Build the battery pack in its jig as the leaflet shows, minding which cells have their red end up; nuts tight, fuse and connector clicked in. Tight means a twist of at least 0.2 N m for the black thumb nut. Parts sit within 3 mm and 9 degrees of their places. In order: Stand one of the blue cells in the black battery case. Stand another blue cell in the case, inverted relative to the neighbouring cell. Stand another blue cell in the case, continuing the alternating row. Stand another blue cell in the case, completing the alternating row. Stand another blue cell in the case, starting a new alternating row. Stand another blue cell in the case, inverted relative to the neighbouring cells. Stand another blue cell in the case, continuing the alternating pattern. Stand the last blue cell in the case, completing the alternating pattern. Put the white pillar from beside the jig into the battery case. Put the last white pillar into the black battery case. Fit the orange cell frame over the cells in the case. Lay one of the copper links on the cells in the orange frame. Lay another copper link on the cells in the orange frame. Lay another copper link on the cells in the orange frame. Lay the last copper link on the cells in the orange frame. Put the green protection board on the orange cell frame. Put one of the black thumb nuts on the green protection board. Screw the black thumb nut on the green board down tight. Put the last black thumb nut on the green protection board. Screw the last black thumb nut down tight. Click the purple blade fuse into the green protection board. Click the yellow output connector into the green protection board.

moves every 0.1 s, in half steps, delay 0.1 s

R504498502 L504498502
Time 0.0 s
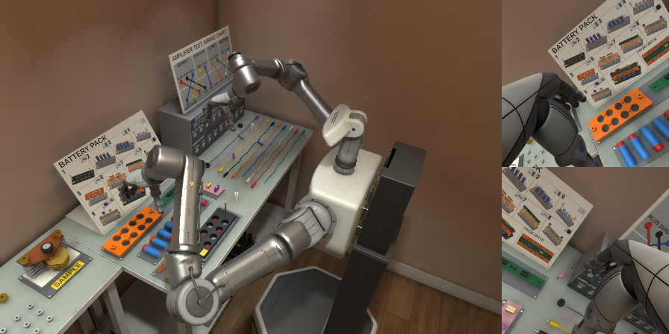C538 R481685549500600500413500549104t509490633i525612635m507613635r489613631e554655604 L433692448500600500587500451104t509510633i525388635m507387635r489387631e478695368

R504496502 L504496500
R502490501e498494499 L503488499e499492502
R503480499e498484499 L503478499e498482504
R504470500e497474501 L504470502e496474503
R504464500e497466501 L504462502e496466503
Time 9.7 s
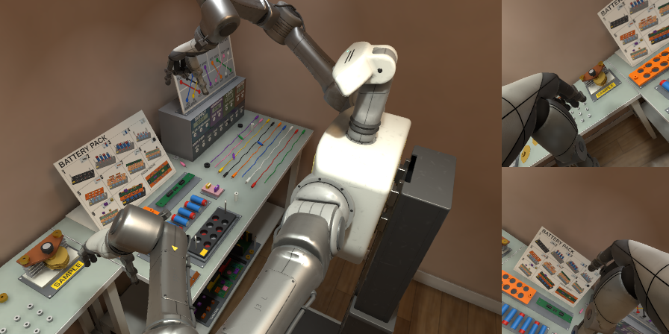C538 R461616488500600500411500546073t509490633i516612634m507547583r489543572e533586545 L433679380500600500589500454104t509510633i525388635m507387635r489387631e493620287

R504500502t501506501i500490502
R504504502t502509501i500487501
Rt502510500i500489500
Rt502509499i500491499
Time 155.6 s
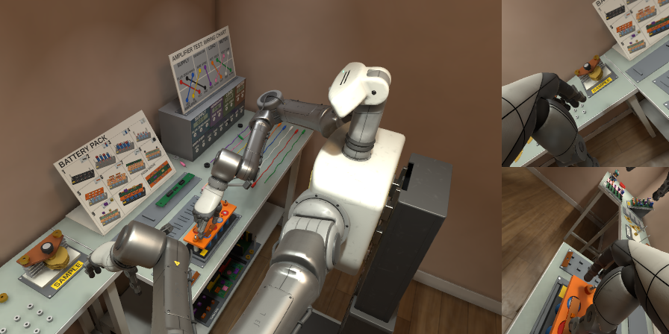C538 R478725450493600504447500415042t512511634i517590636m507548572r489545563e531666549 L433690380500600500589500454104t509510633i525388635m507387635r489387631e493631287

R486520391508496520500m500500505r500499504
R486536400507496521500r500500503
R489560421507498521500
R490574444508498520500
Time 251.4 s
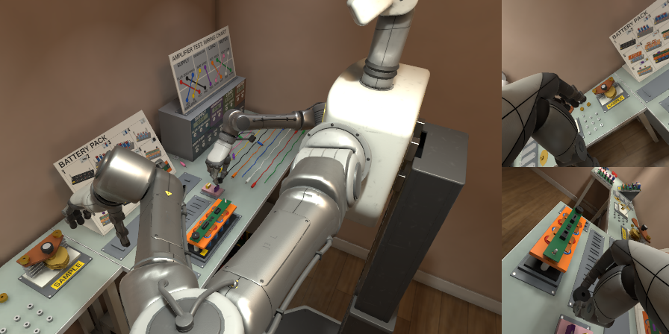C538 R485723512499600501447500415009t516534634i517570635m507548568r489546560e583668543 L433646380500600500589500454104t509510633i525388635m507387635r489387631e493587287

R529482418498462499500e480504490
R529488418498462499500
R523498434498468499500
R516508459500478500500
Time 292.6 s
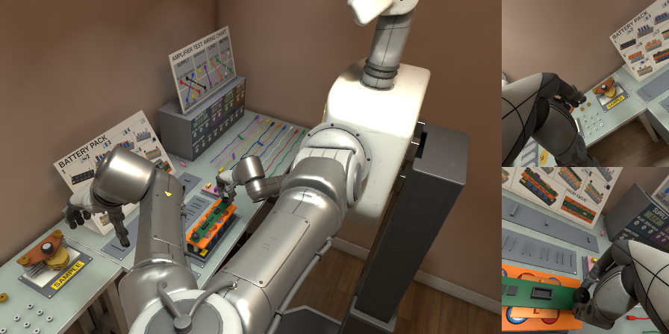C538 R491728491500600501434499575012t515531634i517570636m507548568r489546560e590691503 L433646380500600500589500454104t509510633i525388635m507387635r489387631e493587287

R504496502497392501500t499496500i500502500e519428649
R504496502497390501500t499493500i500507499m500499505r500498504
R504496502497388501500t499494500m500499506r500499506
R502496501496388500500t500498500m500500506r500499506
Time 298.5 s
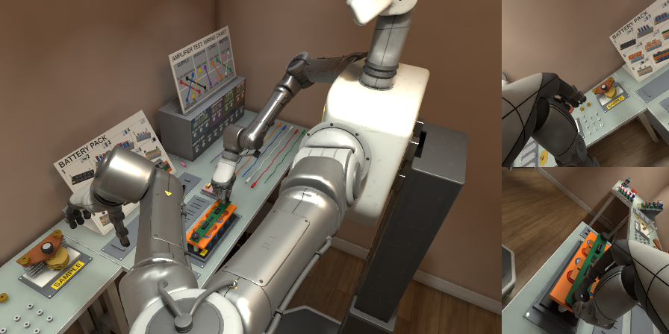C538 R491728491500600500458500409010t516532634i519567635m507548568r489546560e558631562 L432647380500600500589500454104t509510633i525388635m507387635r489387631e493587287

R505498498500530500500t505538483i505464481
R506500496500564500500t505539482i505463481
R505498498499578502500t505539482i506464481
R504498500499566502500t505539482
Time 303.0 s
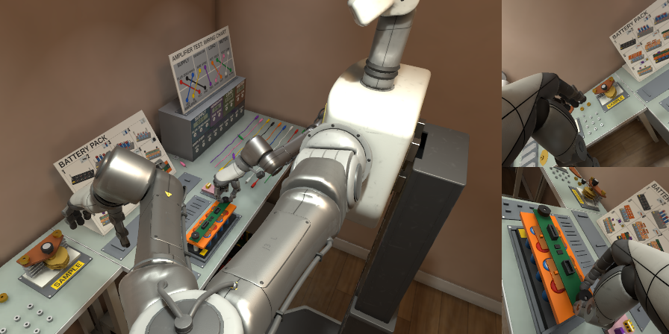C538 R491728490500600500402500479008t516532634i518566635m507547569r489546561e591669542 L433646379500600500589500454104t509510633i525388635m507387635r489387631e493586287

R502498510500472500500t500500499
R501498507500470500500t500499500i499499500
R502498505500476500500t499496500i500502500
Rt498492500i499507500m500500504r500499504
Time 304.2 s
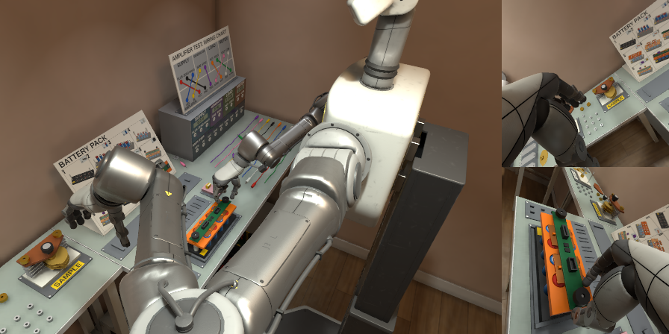C538 R491728492500600500409500458020t515526634i516577636m506547580r489543571e586661550 L433646380500600500589500454104t509510633i525388635m507387635r489387631e493587287

Rt501503501i500495500
Ri500494500
Rt501504500i500494500
Rt501505500i500499500
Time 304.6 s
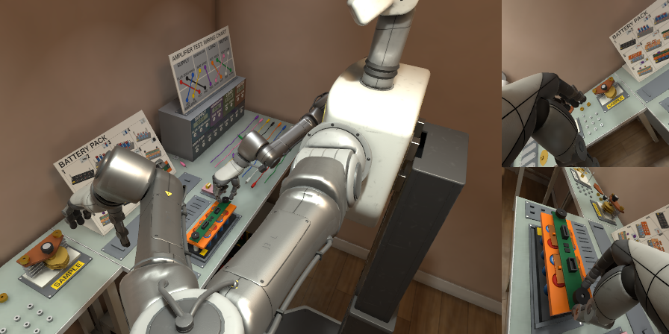C538 R491728492500600500409500458013t515529635i516571636m507547580r489543571e586661550 L433646380500600500589500454104t509510633i525388635m507387635r489387631e493587287

Rt500501499i500497499
Rt501512497i502485496m500500499r500500499
Rt503526491i505472489m500500496r500500497
Rt504536485i507463482
R502498501500502500500t504535485m500500497r500500497
R502498501500518500500t504534485i504465483m500500497r500500497
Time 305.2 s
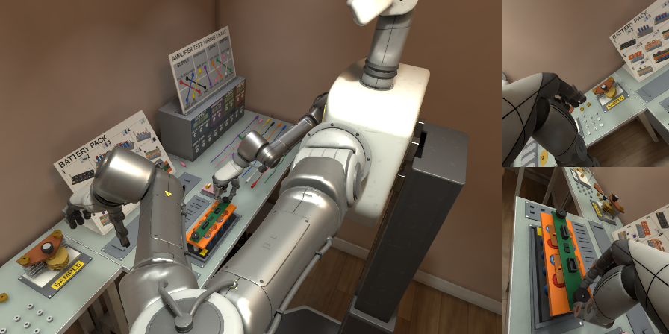C538 R491728491500600500409500458009t516532634i518568635m507547577r489543568e586661550 L433646380500600500589500454104t509510633i525388635m507387635r489387631e493587287

R501498503500536500500t504534485m500500497r500500497
R504498502500546500500t504532487i505467485m500500497r500500497
R504498500500544500500t504533487m500500497r500501497
R503498499502530501500t504534485i506465483m500500497r500501497
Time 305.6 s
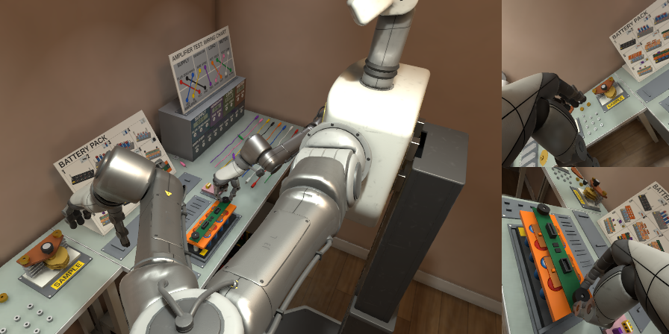C538 R491728492500600500402500478009t516532634i518567635m507547573r489543565e590668543 L433646380500600500589500454104t509510633i525388635m507387635r489387631e493587287

Rt504534485m500500497
Rt504535485m500500497r500501498
R504498502500502500500t504535485i506467484m500501498
Rt503528489i504473488
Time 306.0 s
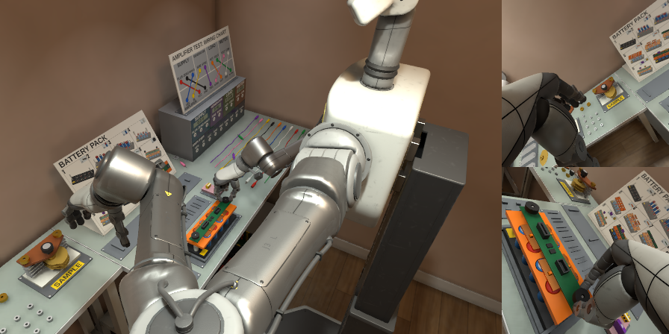C538 R491728492500600500400500491009t516532634i517567635m507547569r489545561e592673539 L433646380500600500589500454104t509510633i525388635m507387635r489387631e493587287

Rt501511497i501489497
Rt500499500i499500500m500499501r500499501
Ri499500500
Rt500499500i499500500
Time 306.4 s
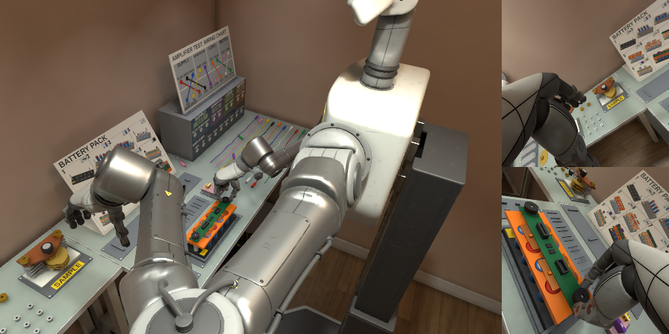C538 R491727492500600500400500491011t515531634i518569636m507548569r489545561e593673538 L433646380500600500589500454104t509510633i525388635m507387635r489387631e493587287

Ri499500499
Rt500498500i499502499
Rt499495499i499506499m500500503r500500502
Rt499495500i499507500m500500507r500499506
Ri499504500r500499506
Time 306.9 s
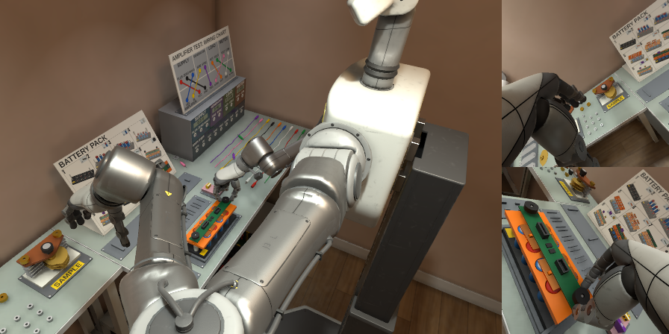C538 R491728492500600500400500492014t515529634i517571635m507547569r489544562e593673538 L433646380500600500589500454104t509510633i525388635m507387635r489387631e493587287

Rm500500506r500500506
Rm500499503r500500504
Rt500501500m499500502
Rm499501502
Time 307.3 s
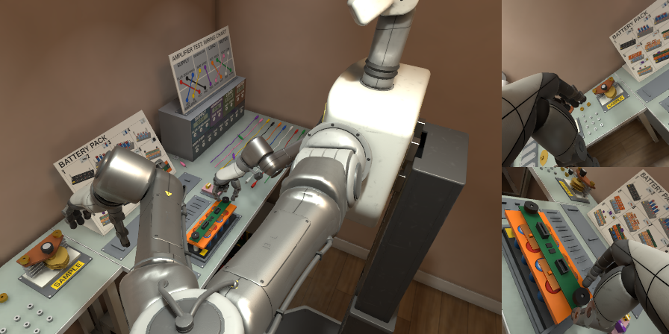C538 R491728492500600500400500492021t514524634i516576635m507547578r489543569e593673538 L433646380500600500589500454104t509510633i525388635m507387635r489387631e493587287

hold
R502496501
R502478501m500500501
R502454501
R503442499
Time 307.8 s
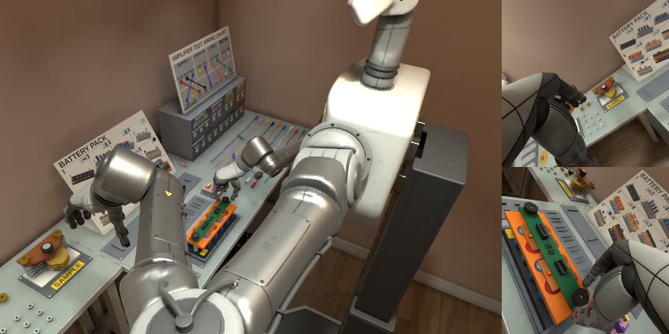C538 R491726492500600500400500492020t514525634i516576635m506547580r489543571e592672539 L433646380500600500589500454104t509510633i525388635m507387635r489387631e493587287

R504444500
R504462502
hold
hold
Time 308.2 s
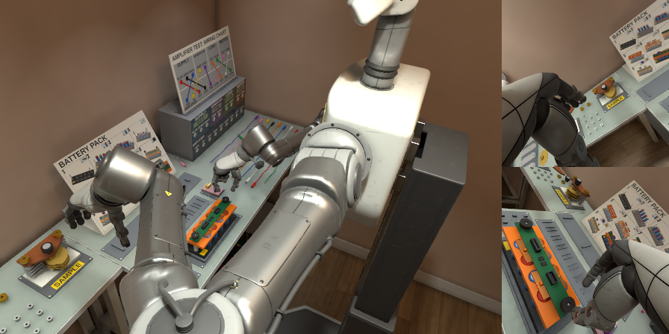C538 R491716492500600500400500492020t514525634i516576635m506547580r489543571e591670542 L433646380500600500589500454104t509510633i525388635m507387635r489387631e493587287

hold
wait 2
Rt499497501i500504502m500500504
Rt498487502i501513502m499502519
Rt496475501i503525501m498523543
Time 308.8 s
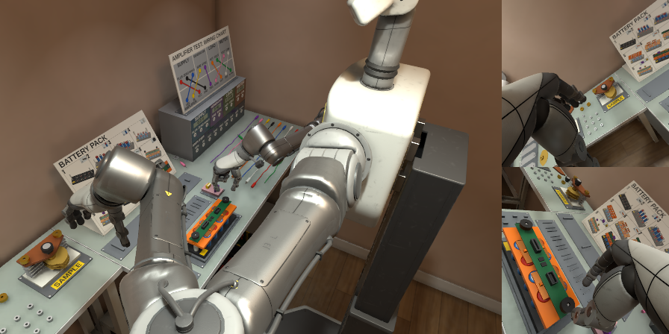C538 R491715492500600500400500492024t514523635i516580636m506546583r489543571e590669542 L433646380500600500589500454104t509510633i525388635m507387635r489387631e493587287

Rt495471499i507528499m499549548
Rt497478497i504518498m500560530
Ri506510498m502538508
Rm502519500
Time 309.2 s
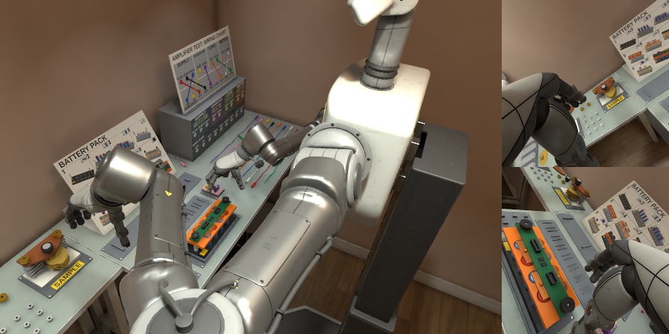C538 R491715492500600500400500492092t509493634i522609636m505593635r489543571e590669542 L433646380500600500589500454104t509510633i525388635m507387635r489387631e493587287

Rm501507500
R501500503t500501500i500498500m500496500
R498508519499508502500t501505501i500495501m500490500
R492518540501518503500t501508500i500492500m500488500
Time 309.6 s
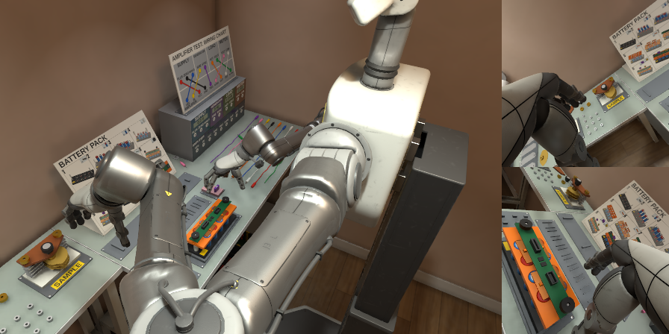C538 R491715492500600500400500492104t509490633i526612635m507610635r489543571e590669542 L433646380500600500589500454104t509510633i525388635m507387635r489387631e493587287

R485528562500528504500t502509500i500491500m500489500e513508491
R480536577500536504500t502510500i500491500m500490500
R480542588502538505500t502510500i500491500m500490500
R480544588502540505500t502510500i500490500m500490500
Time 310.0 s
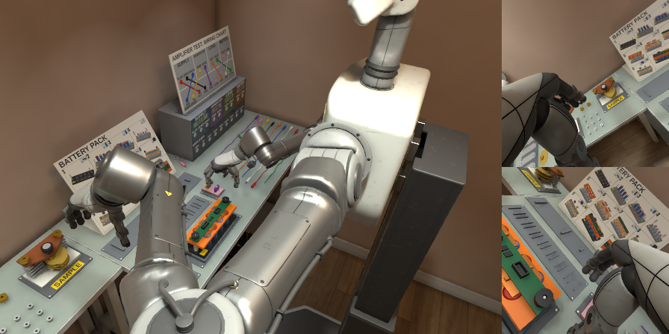C538 R487722506498600500401498514077t511503634i525599636m507593635r489543571e593671540 L433646380500600500589500454104t509510633i525388635m507387635r489387631e493587287

R481548584502540505500t502510500i500489500m500489500
R481552575504538506500t502510500i500489500m500489500
R486546556505530504500t502511500i500489500m500489500
R494536530503522504500t502510501i500490500m500490500
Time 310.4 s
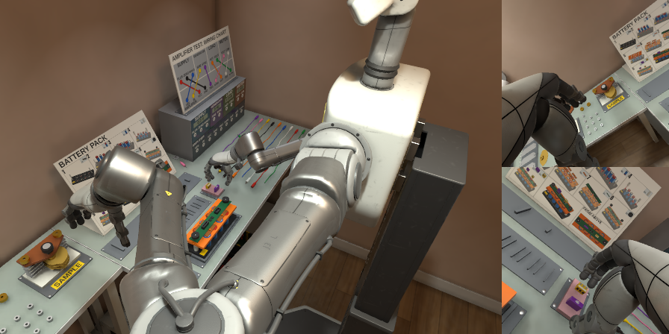C538 R482731521495600502408495538053t513515634i525586636m507581635r489543571e594676534 L433646380500600500589500454104t509510633i525388635m507387635r489387631e493587287

R498520513t501509501i500490500m500495500
Rt501509500i500493500m500495500
Rt501504500i500494500
Rt501504500i500495500
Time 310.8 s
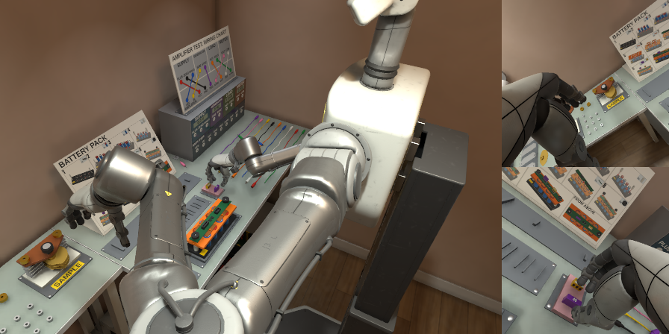C538 R481736525494600503412493546027t515528634i525573636m507570635r489543571e593679529 L433646380500600500589500454104t509510633i525388635m507387635r489387631e493587287

Rt500503499i500498499m500499499
R502502501500502500500t500501500i500499500m501500500
R501512503m500501500e494500499
R501520503t501510498i499495499m500496499r500500499e493502497
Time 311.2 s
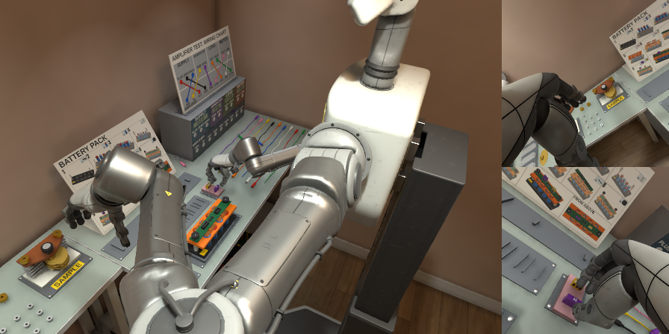C538 R481737525494600503412493547023t515530634i525570635m507569635r489543571e593679529 L433646380500600500589500454104t509510633i525388635m507387635r489387631e493587287

R499526502t500501500i500499500m500500501r500500501e493504492
R500526500t500499500r500500501e494506490
R502522501m500502501
R502516501
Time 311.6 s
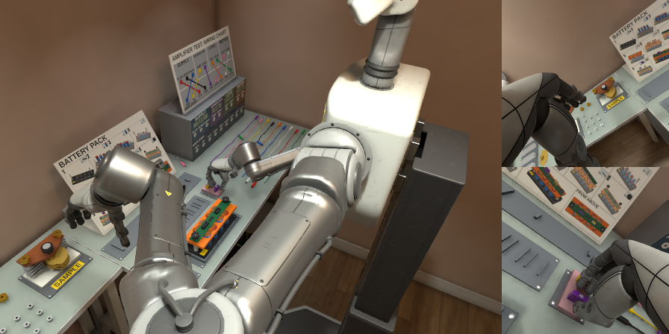C538 R481742526494600504412493547019t516533634i525568635m507568636r489543571e592680528 L433646380500600500589500454104t509510633i525388635m507387635r489387631e493587287

hold
hold
hold
Rt500502501i500497500m500496500
Rt501504501i500495500m500494500
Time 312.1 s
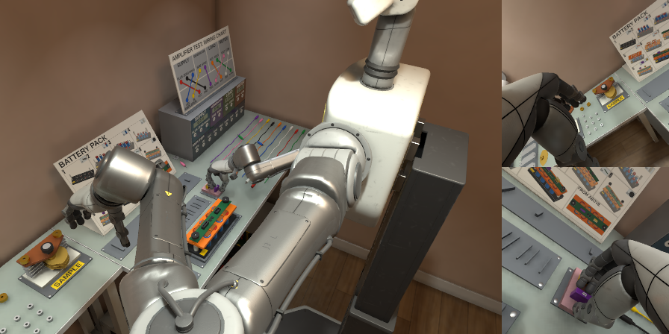C538 R481744526494600504412493547021t515532634i525568635m507569636r489543572e592681527 L433646380500600500589500454104t509510633i525388635m507387635r489387631e493587287

Rt501505500i500495500m500494500
Rt501506500i500495500m500494500
Rt501505500i500495500m500494500
Rt501505500i500494500m500494500
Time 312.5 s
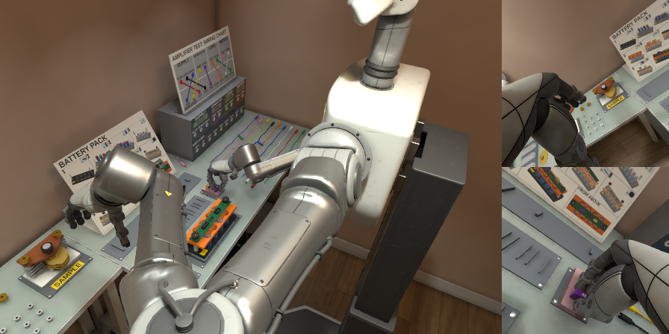C538 R481744526494600504412493547008t516538635i526562636m507561636r489543572e592681527 L433646380500600500589500454104t509510633i525388635m507387635r489387631e493587287

Rt500500499m500499499
Rt502517494i498493497m499492495r500500499
Rt504535484i496485493m498483490r500500497
Rt507548472i495478488m498476486
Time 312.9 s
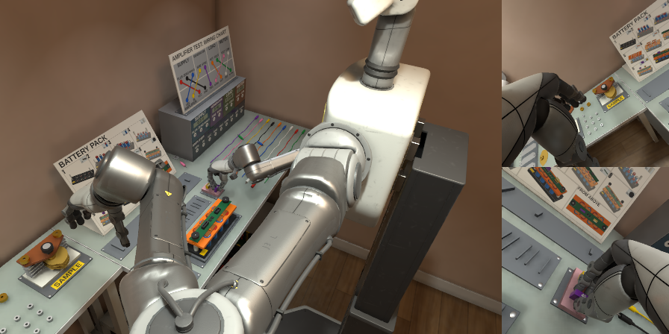C538 R481744526494600504412493547005t516538634i526559636m507559636r489543571e592681527 L433646380500600500589500454104t509510633i525388635m507387635r489387631e493587287

R502492501t507546472i495476487m499476485r500500497
R504476502t506545473r500500497
R503456490t506545473r500500497
R499438462t506544473r500500497
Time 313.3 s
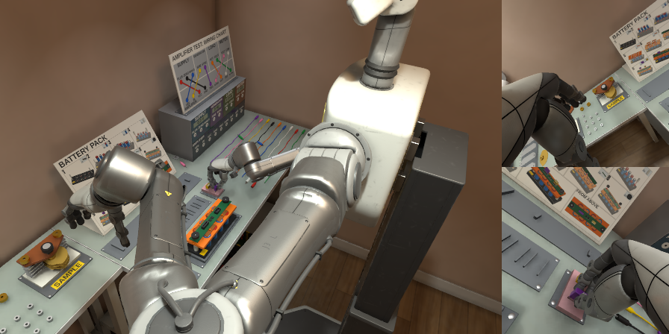C538 R481741526494600504412493547002t517541634i526559635m506559636r489543567e592680528 L433646380500600500589500454104t509510633i525388635m507387635r489387631e493587287

R496432431t506545473r500501497e483506489
R495442411t506544473r500501497e474514476
R494454402t506544473r500501497e469520463
R493462395500498500500t506544473e465524452
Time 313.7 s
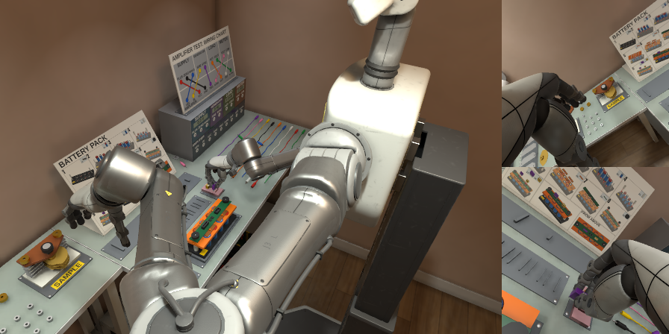C538 R480730513494600504412493547002t517541634i526559635m506559636r489544563e590682526 L433646380500600500589500454104t509510633i525388635m507387635r489387631e493587287

R493466395t506544474r500501498e464524447
R493470395t506544474e461524443
R493472395498498499500t506544474r499502499e458520440
R494472393t506544474e457518437
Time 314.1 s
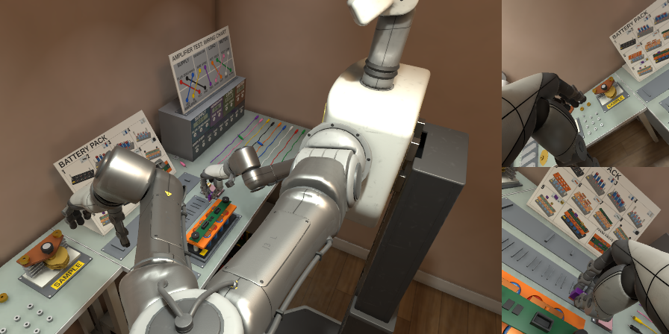C538 R478722491494600504412492547002t517541634i526559635m506559636r489545560e583687514 L433646380500600500589500454104t509510633i525388635m507387635r489387631e493587287

R495474395500498500500t506544474r500501500e458516435
R494482397t506544474e459512433
R495494413t505544474
R498506445t505544474
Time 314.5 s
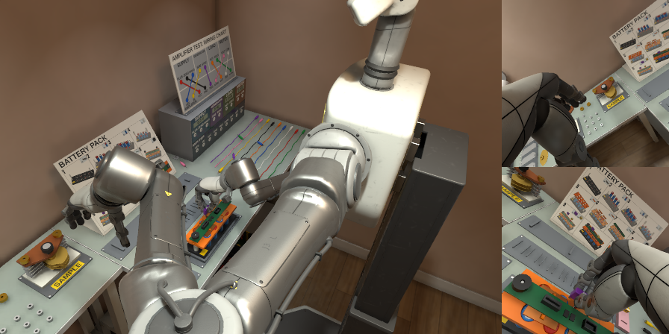C538 R476717466494600504411493546002t517541634i526559635m506559636r489547560e575690501 L433646380500600500589500454104t509510633i525388635m507387635r489387631e493587287

R501510476498498499500t505544474
R503506495t505544474
Rt505544474
Rt505544474i494475487
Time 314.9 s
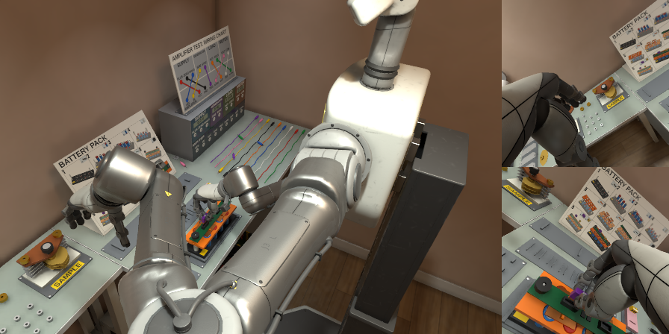C538 R476719461494600503411493545002t517541634i526559635m506559636r489547560e573691495 L433646380500600500589500454104t509510633i525388635m507387635r489387631e493586287

Rt505544474
R502500501t505544474
R501504503502498501500t505544474
R502508505502496501500t505544474
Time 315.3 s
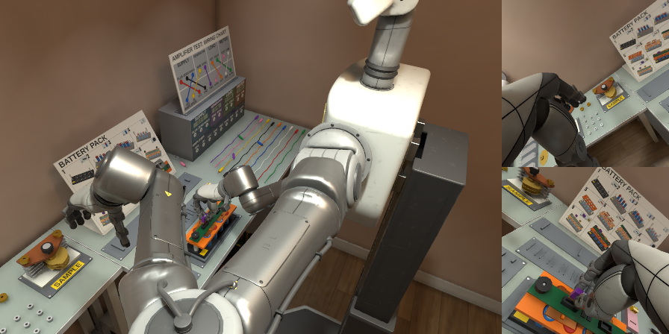C538 R475719461494600503411493545002t517541634i525560636m506559636r489547560e573691495 L433646380500600500589500454104t509510633i525388635m507387635r489387631e493586287

R503510504t505544474
R504512502t505544474
R502512501t505544474
R502510501t505544474
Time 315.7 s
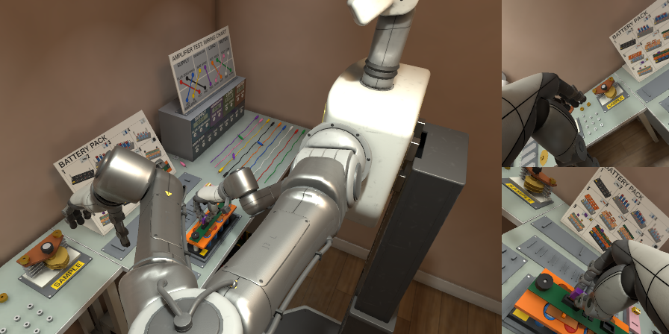C538 R475722461494600504410493543002t517541634i525560635m506559636r489547560e574691496 L433646380500600500589500454104t509510633i525388635m507387635r489387631e493586287

Rt504544474
Rt504544474
Rt504543474
Rt504543474
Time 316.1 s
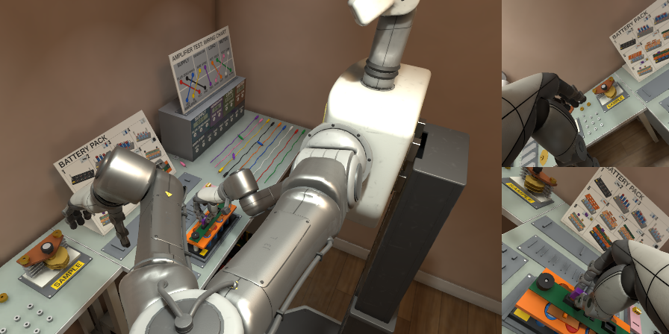C538 R475722461494600504410493543002t517541634i525560635m506559635r489547560e574691496 L433646380500600500589500454104t509510633i525388635m507387635r489387631e493586287

Rt504543475
R504508502t504543475
R504514502t504543475
R503518504t504543475
R503520504t504543475
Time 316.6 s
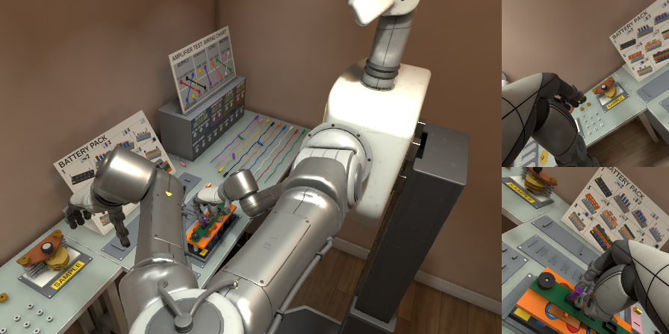C538 R475723461494600504410493543002t517541634i525560635m506559635r489547560e574691496 L433646380500600500589500454104t509510633i525388635m507387635r489387631e493586287

R503524504t503543475
R503528504t506545473i495476488
R503528504t507545473
R504522502t507545473
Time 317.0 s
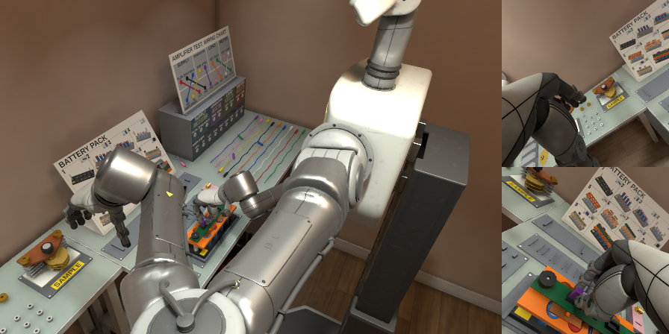C538 R475724461493600504410492543002t517541634i526560635m506559635r489547560e574691496 L433646379500600500589500454104t509510633i525388635m507387635r489387631e493586287

R504522502t507545473
Rt506545473
Rt506545473
R504514502t506545473
R504504502t506545473
R504500502t506545473e496498505
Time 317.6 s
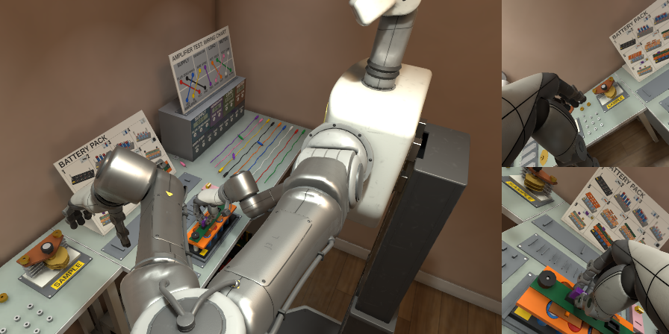C538 R475724461493600504410492543002t517541634i527560636m506559635r489547560e574691496 L433646380500600500589500454104t509510633i525388635m507387635r489387631e493586287

R504496502t507545473
Rt507545473i493477488
Rt507545473
Rt507545473
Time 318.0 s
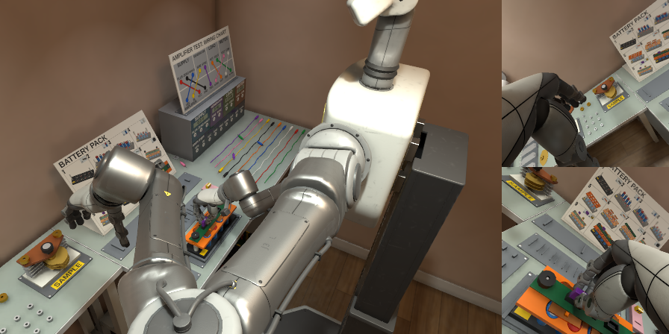C538 R475724461494600504410493543002t517541634i527560635m506559636r489547560e574691496 L432646380500600500589500454104t509510633i525388635m507387635r489387631e493586287

Rt507545473
Rt505541478i494479490m498478487
R502496501t502520492i497490496m499489495
R504494502t500499500i501500500m499500500
R504494502i502500500
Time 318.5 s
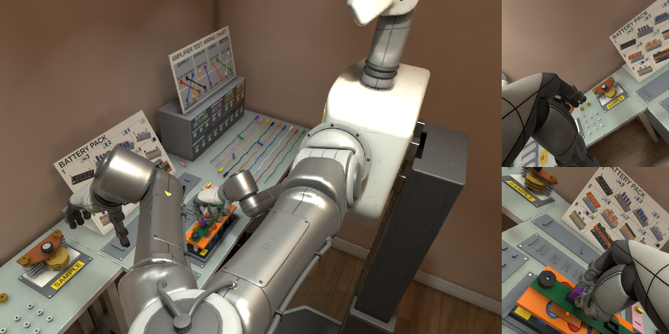C538 R475724461494600504410493543003t517541634i525560636m507560636r489547560e574691497 L433646380500600500589500454104t509510633i525388635m507387635r489387631e493586287

R504494502i501500500m500500499
R502482501t500500499i500500499m500500499
R504468502t500499499i500501499m500502499
R501464530t499496499i500505499m500506499r500499502
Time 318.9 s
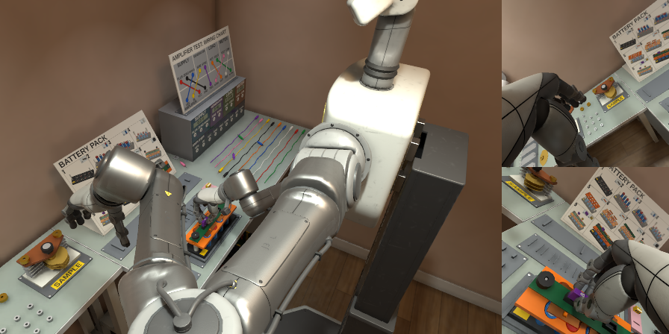C538 R475723461494600504410493543007t517538634i527562636m506561636r489547560e574691497 L433646380500600500589500454104t509510633i525388635m507387635r489387631e493586287

R498470572t499493500i499508500m501509500r500498505
R497484603500502500500t499493501i499508500m501508500r500499506e511484568
R498500615r500499506e518480573
R499512617i499502500r500499505e522480569
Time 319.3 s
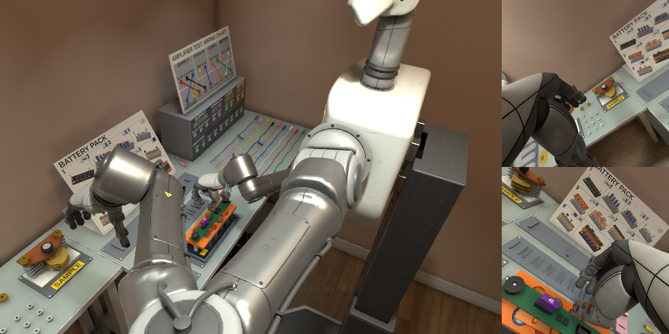C538 R475717474494600504410493544021t516532633i526569635m507570635r489545565e575689505 L433646379500600500589500454104t509510633i525388635m507387635r489387631e493586287

R498514615500502500500r500498504e524478565
R499516613e521476561
R496516614500502500500e520474559
R496522614r500500501e520474554
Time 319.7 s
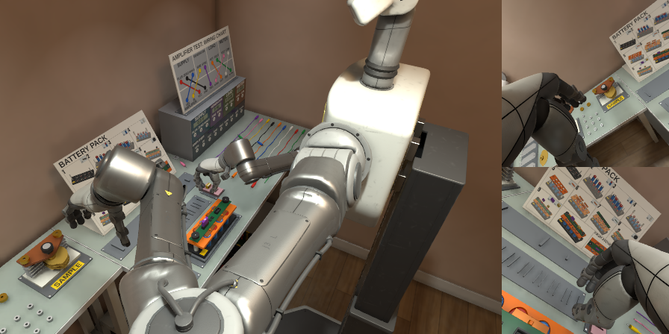C538 R474720498495600504411494545025t515530634i525571635m507572635r489543570e580684519 L433646380500600500589500454104t509510633i525388635m507387635r489387631e493587287

R497530612e517474548
R499546602500502500500e514480536
R498560590e509486522
R501560563e504496506
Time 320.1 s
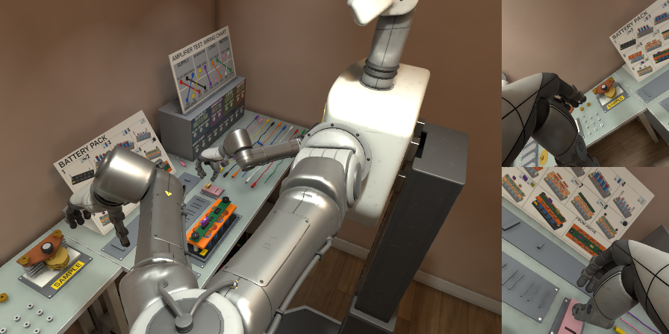C538 R472727521495600503411494545025t515530634i525571635m507572635r489543571e584679529 L433646380500600500589500454104t509510633i525388635m507387635r489387631e493587287

R500548531e500502496
R503530508e498506490
Re498504495
hold
